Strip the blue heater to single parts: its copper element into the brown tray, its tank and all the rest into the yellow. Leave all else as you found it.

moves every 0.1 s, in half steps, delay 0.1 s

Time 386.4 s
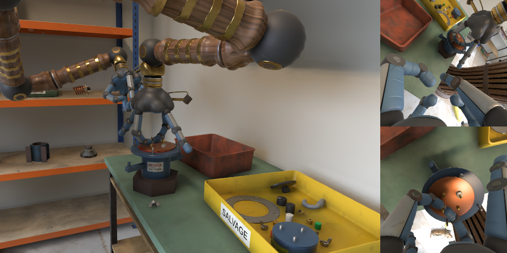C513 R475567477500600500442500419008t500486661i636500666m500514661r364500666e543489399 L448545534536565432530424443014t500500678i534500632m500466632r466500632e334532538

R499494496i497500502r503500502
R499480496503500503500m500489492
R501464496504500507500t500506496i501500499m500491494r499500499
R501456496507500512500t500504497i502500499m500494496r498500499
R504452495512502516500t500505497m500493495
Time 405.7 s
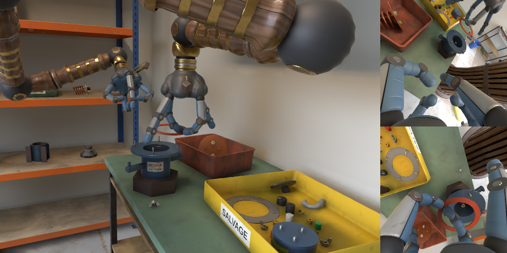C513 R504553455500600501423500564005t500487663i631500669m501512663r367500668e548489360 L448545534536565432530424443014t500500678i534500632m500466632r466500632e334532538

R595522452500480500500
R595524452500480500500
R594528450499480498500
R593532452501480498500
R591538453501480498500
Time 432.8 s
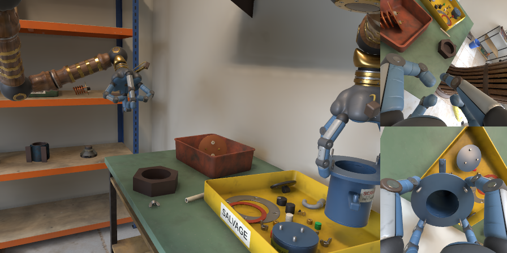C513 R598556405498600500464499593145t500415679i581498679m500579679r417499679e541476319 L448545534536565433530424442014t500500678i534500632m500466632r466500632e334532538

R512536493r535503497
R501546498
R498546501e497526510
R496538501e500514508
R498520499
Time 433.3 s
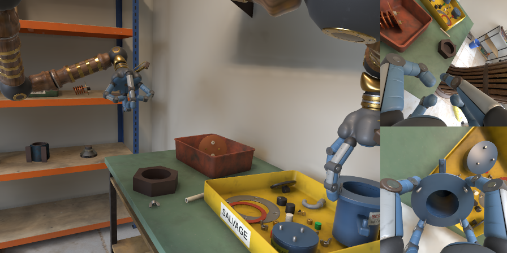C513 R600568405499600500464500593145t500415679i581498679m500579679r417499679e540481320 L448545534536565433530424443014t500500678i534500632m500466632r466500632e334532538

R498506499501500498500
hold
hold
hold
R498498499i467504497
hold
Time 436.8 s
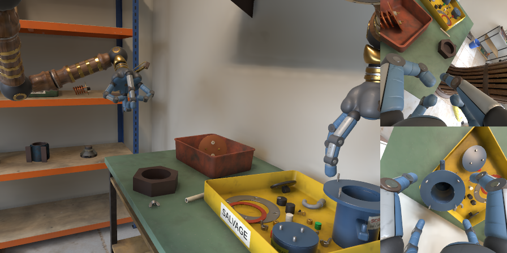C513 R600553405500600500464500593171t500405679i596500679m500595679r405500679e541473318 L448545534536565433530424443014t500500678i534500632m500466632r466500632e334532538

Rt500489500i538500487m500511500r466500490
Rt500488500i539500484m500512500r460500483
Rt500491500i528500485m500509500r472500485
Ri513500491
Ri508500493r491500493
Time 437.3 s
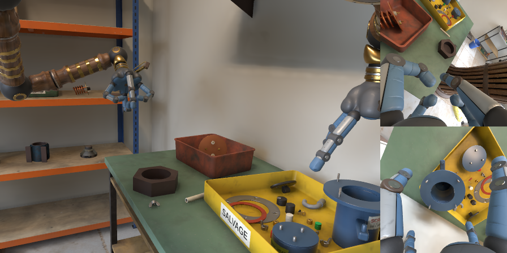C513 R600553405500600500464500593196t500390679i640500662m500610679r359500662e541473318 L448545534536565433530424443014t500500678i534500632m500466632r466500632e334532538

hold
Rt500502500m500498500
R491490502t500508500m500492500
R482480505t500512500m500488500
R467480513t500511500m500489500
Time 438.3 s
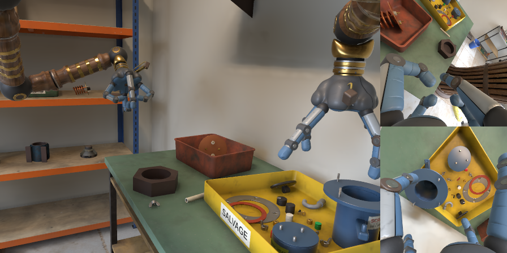C513 R583551413501600500461500592157t500409679i646500658m500585679r354500657e541473317 L448545534536565433530424443014t500500678i534500632m500466632r466500632e334532538

R426518533499492502500t500508500m500488500e503518511
R426520533499492502500t500508500m500488500e505518518
R426524533499494502500t500508500m500488500e505520518
R426524533502494501500t500508500m500488500e505520520
R427526531502492501500t500508500m500488500
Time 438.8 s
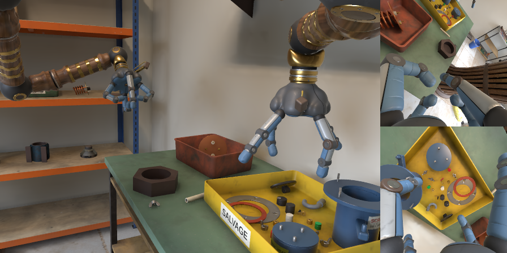C513 R563557422501600500455500589127t500421679i646500658m500567679r354500657e541478320 L448545534536565433530424443014t500500678i534500632m500466632r466500632e334532538

R427526531499492502500t500509500m500488500
R428526533499494502500t500508500m500488500
R428526533500494500500t500511500m500488500
R428524531500494500500t500512499m500488498e508520531
R427524531502494501500t500512500m500488494e506520535
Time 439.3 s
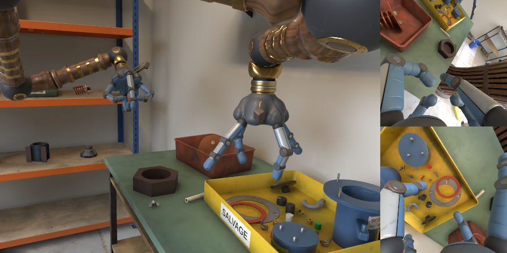C513 R543564431501600500450501586094t500436679i646500658m500550679r354500657e543484328 L448545534536565433530424443014t500500678i534500632m500466632r466500632e334532538

R426526533502492501500t500512500m500488490
R428526531500492500500t500512500m500489487
R428526531500494500500t500512497m500488489
R428526531500494500500t500512492m500489494
R431526530499494502500t500511490m500489498
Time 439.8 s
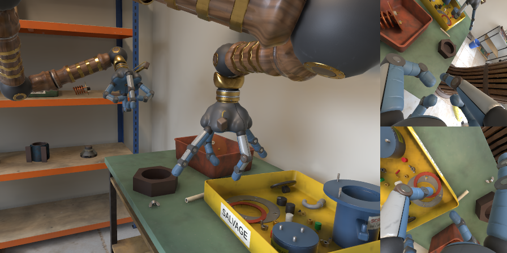C513 R524572441501600500444501583056t500455676i646500658m500531663r354500657e544492339 L448545534536565433530424443014t500500678i534500632m500466632r466500632e334532538

R433524529499494502500t500510489m500494499
R439522524t500512491m500494500
R446518522502498501500t500510494e500518544
R460514517t500508497e499514531
R471510513t500505499
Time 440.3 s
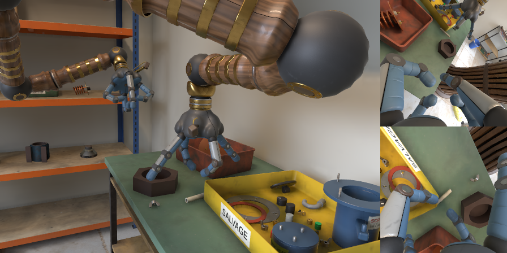C513 R508578448500600500442500581031t500472663i646500658m500523663r354500657e544498351 L448545534536565433530424443014t500500678i534500632m500466632r466500632e334532538

R482506503500500500500t500504500
Rt500504500
R499498498t500502499i499500501m500497498r501500501
Rt500502500i501500500m500500499r501500500
R501500498
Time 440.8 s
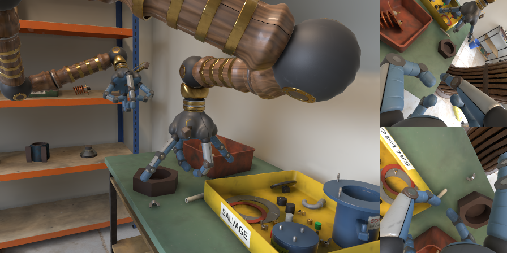C513 R506578449500600500442501581025t500477662i646500658m500521662r354500658e544499353 L448545534536565433530424443014t500500678i534500632m500466632r466500632e334532538

R504516499502502501500r499500499
R506536502502504501500r495500496
R506550502500504500500r495500496
R504554501500504500500
R502556499
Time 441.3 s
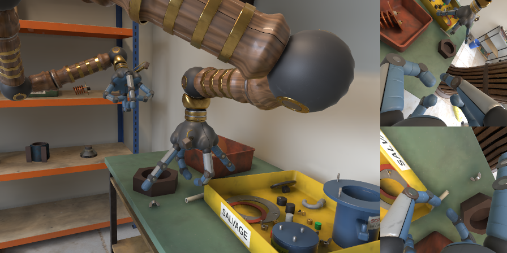C513 R508589450500600500444500583025t500478663i646500657m500522662r354500658e542504352 L448545534536565433530424443014t500500678i534500632m500466632r466500632e334532538

R501556498
R499548498
R501534498
R499518498
hold
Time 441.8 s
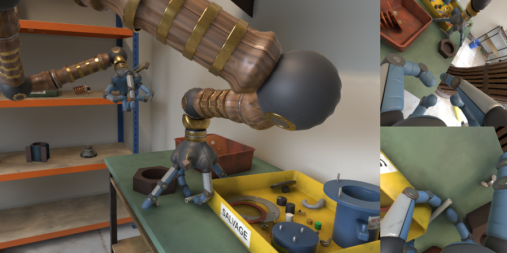C513 R508600450500600500444500583025t500478663i646500657m500522662r355500659e539509352 L448545534536565433530424443014t500500678i534500632m500466632r466500632e334532538

hold
hold
hold
R501500498
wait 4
R499500498
hold
hold
hold
R501500498
hold
R499500498
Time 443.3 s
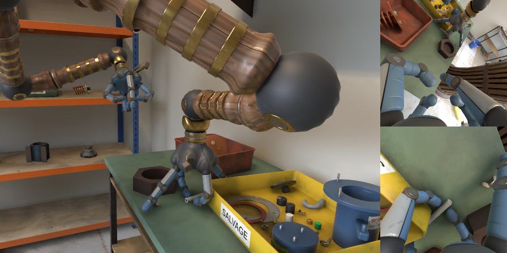C513 R508600450500600500444500583025t500478663i646500657m500522662r355500659e539510352 L448545534536565433530424443014t500500678i534500632m500466632r466500632e334532538

R499502498
hold
Rm500500501
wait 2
Rm500501501
hold
Rt500500501
hold
Rt500501501m500499501
Rt500505500m500496500
R499500498m500495500
Rt500505500m500495500
Rt500505500m500495500
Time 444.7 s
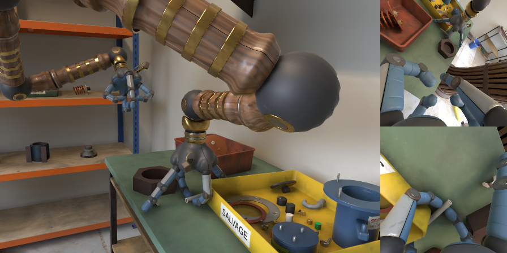C513 R508600450500600500444500583015t500483662i646500657m500517663r355500659e539510352 L448545534536565432530424443014t500500678i534500632m500466632r466500632e334532538

R501498498t500505500m500495500
Rt500505500m500495500
R501500498t500501498i498500501m500497497r499500499
Rt500503496i495500505m500494494r503500502
Rt500505494i493500506m500490491r507500506
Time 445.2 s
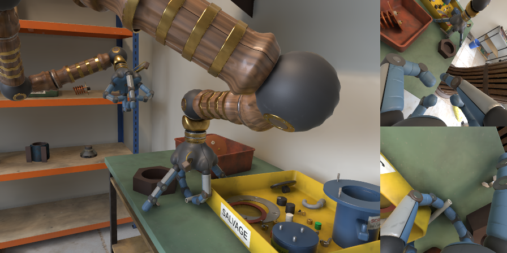C513 R508600450500600500444500583010t500486662i644500659m500515662r357500660e539510352 L448545534536565433530424443014t500500678i534500632m500466632r466500632e334532538

Rt500505496i492500506m500492494r509500507
Rt500505496i492500506m500492495r508500506
R499500498i492500506r508500506
Ri492500505r508500506
R499502498i492500505
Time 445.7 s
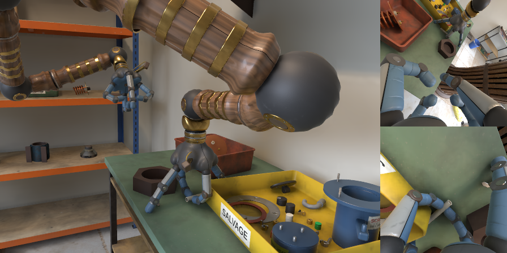C513 R508600450500600500444500583008t500486662i636500665m500514661r364500666e539509352 L448545534536565433530424443014t500500678i534500632m500466632r466500632e334532538

Ri492500505
Ri492500505
R501498498t500506496i492500505
R499496498m500491494
R499496498i492500505
R498490499t500506496i492500505m500490494
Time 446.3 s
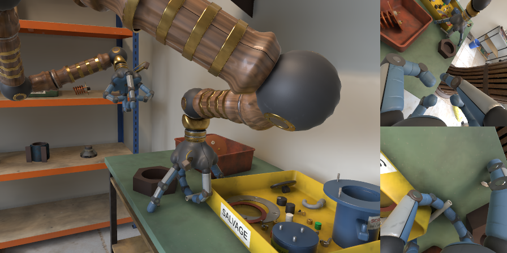C513 R508599450500600500444500583008t500487662i631500669m500514661r368500669e539509352 L448546534536565432530424443014t500500678i534500632m500466632r466500632e334532538

R498484499i492500505
R498480499i491500505
R498474499t500507495i491500504
R498466499
R498462499
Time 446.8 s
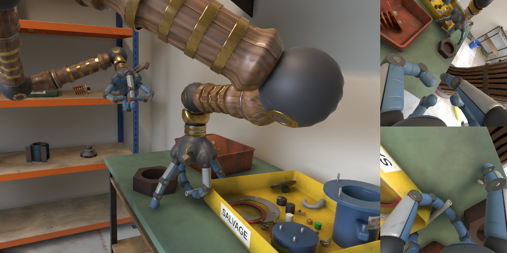C513 R507594450500600500444500583008t500487662i618500676m500514662r370500671e540507352 L448545534536565432530424443014t500500678i534500632m500466632r466500632e334532538

R498458499
R499456498499500502500
R501456498
R499460498
R501470498
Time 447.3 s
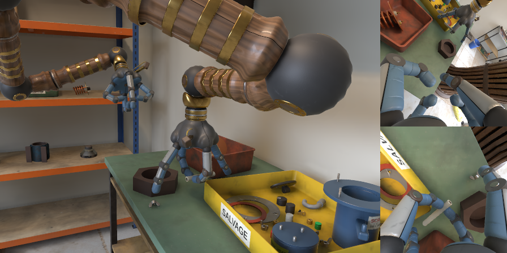C513 R507582450499600500445500583008t500487662i616500676m500514662r370500671e542502352 L448545534536565432530424443014t500500678i534500632m500466632r466500632e334532538

R501478498
R499486498
hold
hold
R520496489500496500500
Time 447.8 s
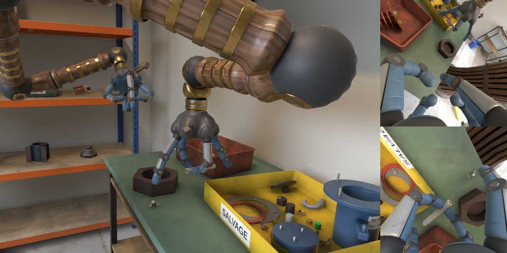C513 R507578450499600500445500583008t500487662i616500676m500514662r370500671e543501352 L448545534536565432530424443014t500500678i534500632m500466632r466500632e334532538

R539492480500492500500e507474475
R553488474501492498500
R560488472501490498500
R561490470500488500500
R563492468500490500500
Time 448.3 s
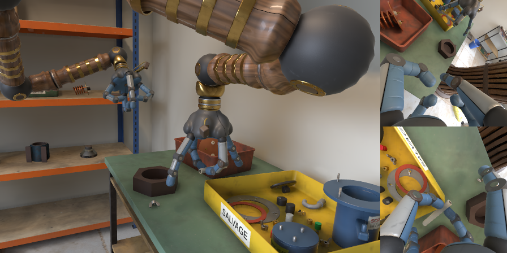C513 R520576445500600500438500578008t500487662i616500676m500514662r371500671e544494343 L448545534536565433530424443014t500500678i534500632m500466632r466500632e334532538

R563496470500490500500
R560502472500490500500
R551516475501492498500
R537532481501494498500e496502486
R517550490e494516498
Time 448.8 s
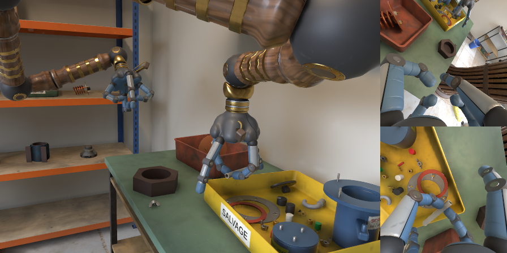C513 R535578438500600500431500573008t500487662i616500676m500514662r371500671e543491335 L448545534536565433530424443014t500500678i534500632m500466632r466500632e334532538

R505562497e492528506
R498566499e491534510
R499560498
R499544498
R499528498
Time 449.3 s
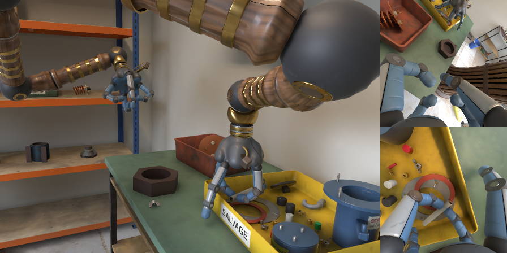C513 R537595437500600500431500572008t500487662i616500676m500514662r371500671e541498336 L448545534536565433530424443014t500500678i534500632m500466632r466500632e334532538

R499512498
hold
R498498499
hold
hold
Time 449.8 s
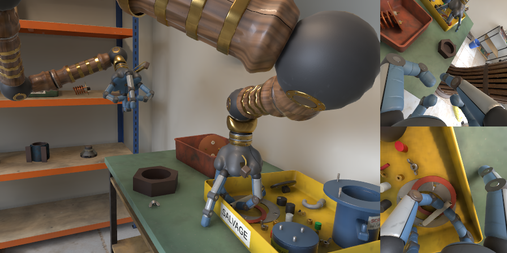C513 R537597437500600500431500572008t500487662i616500676m500514662r371500671e541499337 L448545534536565433530424443014t500500678i534500632m500466632r466500632e334532538

R499500498502498501500
Rt500503498m500495497
Rt500499500m500499500
Rm500501500
Rt500499500m500502500
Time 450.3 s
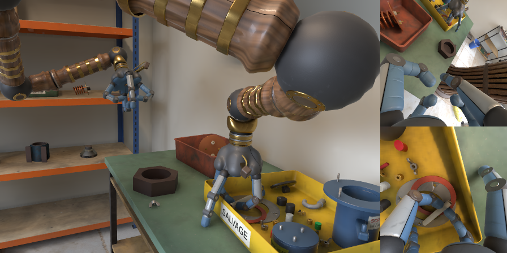C513 R537597437500600500430500571010t500485663i616500676m500514662r371500671e540499336 L448545534536565433530424443014t500500678i534500632m500466632r466500632e334532538

Rt500498499m500502499
Rt500497499i502500499m500503499r499500499
Rt500491500i511500495m500509500r493500495
Ri524500486r493500495
Rt500494501i520500488r486500489
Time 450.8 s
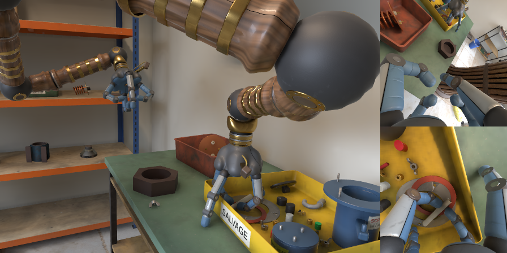C513 R537597437500600500430500571022t500479662i622500674m500520662r369500670e540499336 L448545534536565433530424443014t500500678i534500632m500466632r466500632e334532538

Ri516500489m500503501r490500492
R501486498i510500492r491500492
R501464498i507500494r492500493
R496444499r495500496
R492432500i502500498r495500496
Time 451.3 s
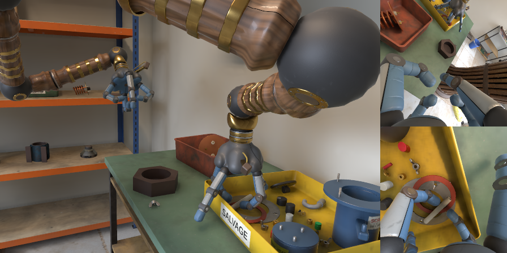C513 R537592437500600501430500572030t500475663i644500659m500525663r358500661e541496335 L448545534536565433530424443014t500500678i534500632m500466632r466500632e334532538

R480432498500502500500r497500497
R459440499e509476505
R434456500499502502500i501500500r498500498e507486510
R410474501499504502500
R398492502r496500496
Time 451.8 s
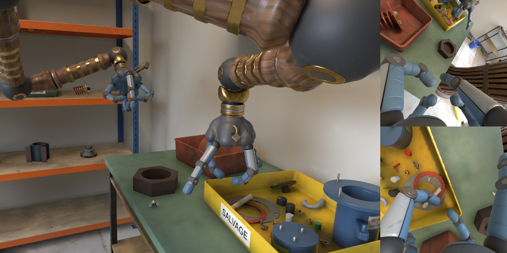C513 R526577437500600501432499573030t500475663i646500657m500525663r357500660e543492335 L448545534536565432530424443014t500500678i534500632m500466632r466500632e334532538

R396504501498504499500
R396512501
R396520501499504502500r496500496
R400522500
R404524499499502502500
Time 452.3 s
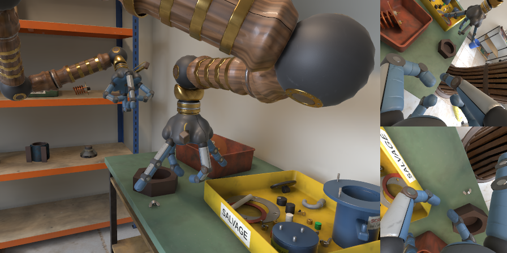C513 R497580438500600500435500576030t500475663i646500658m500525663r357500660e541503345 L448545534536565433530424443014t500500678i534500632m500466632r466500632e334532538

R419520500500502500500
R440516499
R463510498
hold
R497500497
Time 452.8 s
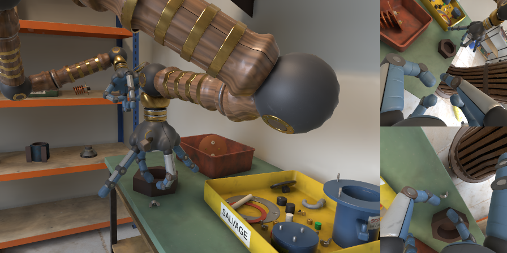C513 R481584439501600501436500576030t500475663i646500658m500525663r357500660e538510352 L448545534536565433530424443014t500500678i534500632m500466632r466500632e334532538

hold
hold
R500514500499508502500
R501530502499514502500
R501540502500512500500
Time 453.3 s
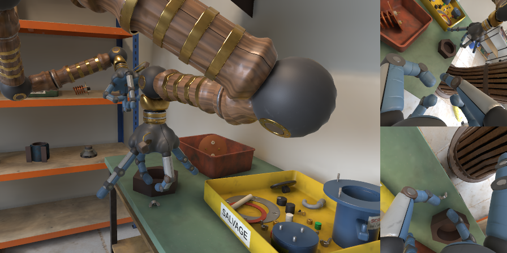C513 R481588439499600500440500580030t500475663i646500658m500525663r357500660e537513351 L448545534536565433530424443014t500500678i534500632m500466632r466500632e334532538

R499540502500508500500
R498540499500506500500
R499540498
R501532498
R501524498
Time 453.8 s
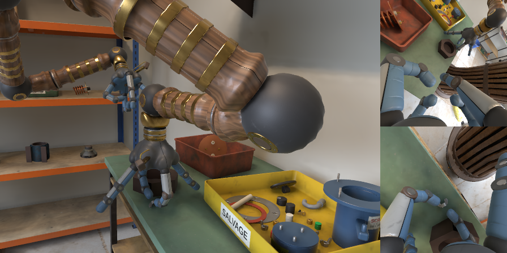C513 R481598440499600499443500582030t500475663i646500658m500525663r357500660e534517351 L448545534536565433530424443014t500500678i534500632m500466632r466500632e334532538

R501512498
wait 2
R499500498
Rt500503500m499498500r497500497
Rt500505500m499495500
hold
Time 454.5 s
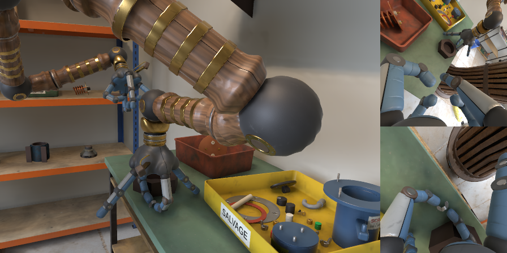C513 R481600440500600500443500582028t500477663i646500658m500524663r357500660e534518350 L448545534536565432530424443014t500500678i534500632m500466632r466500632e334532538

Rt500505500m500495500
Rt500505500m500495500
Rt500505500m500495500
Rt500505500m500495500
Rt500505500m500495500
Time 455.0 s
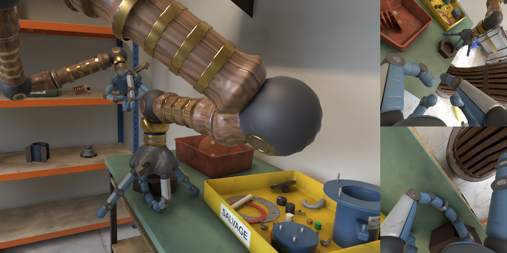C513 R481600440500600500443500582013t500485663i646500658m500517663r358500661e534518351 L448545534536565432530424443014t500500678i534500632m500466632r466500632e334532538

Rt500505500m500495500
Rt500505500m500495500
Rt500501499m500498498
Rt500502497i498500502m500495495r498500499
Rt500504495i493500506m500492493r503500502
